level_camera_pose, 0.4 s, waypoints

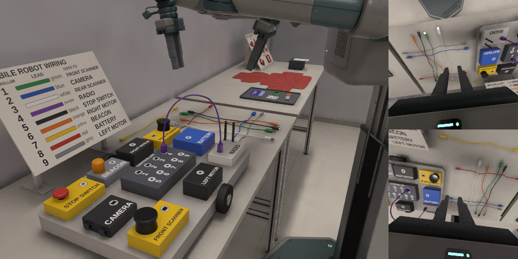R -60 233 1171, 18 98 -10, 44 1 90, 28. L 209 232 1151, -30 95 13, -44 -1 -90, 28. Base. Camera 542, 0 39 92, 100 0 0
R485558543518598490544501590028 L552558538470595513456499410028 B500500500

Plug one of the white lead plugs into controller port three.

R485558542518598490544501590028 L552558537470595514456499410028 B482418501
